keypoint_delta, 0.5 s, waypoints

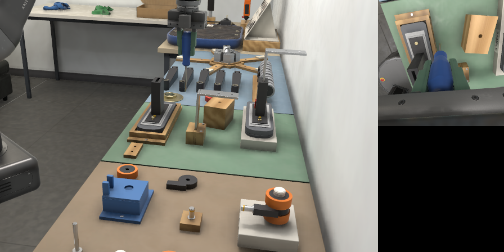R 2 282 1234, 1 100 0, 97 -1 -22, 27. Base. Camera 1267, 1 40 92, 100 -3 0

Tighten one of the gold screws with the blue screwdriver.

R454498507529500477468500524 B500500500
